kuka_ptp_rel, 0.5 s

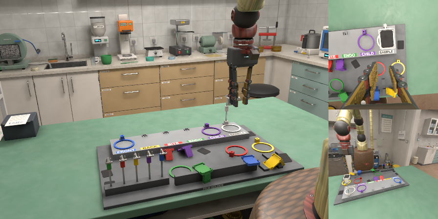R joints 25 23 27 82 0 47 -10, 602 -259 179, 1 0 -100, -25 -97 0, 30. Torso joints 357. Base. Camera -114 394 483, 84 -42 -34, -46 -89 -3

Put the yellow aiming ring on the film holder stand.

PTP_REL {A1 5.42, A2 5.59, A3 3.73, A4 -0.92, A5 0.38, A6 -8.72, A7 -3.45}
